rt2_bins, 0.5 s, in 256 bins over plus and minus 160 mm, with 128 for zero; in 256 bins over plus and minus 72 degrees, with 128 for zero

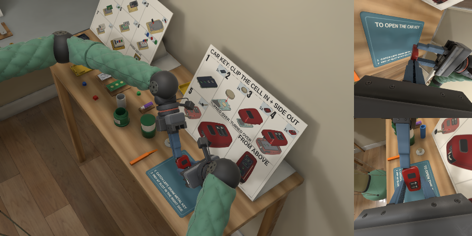R 758 -191 84, -12 69 -71, 99 16 -1, 39. L 745 -146 111, -12 -72 -69, 13 -70 70, 3. Base. Camera 423 -793 1116, 29 58 -76, 90 -43 1

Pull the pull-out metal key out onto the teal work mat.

0 128 128 128 128 128 128 182 126 134 134 128 130 127 255 128 128 128
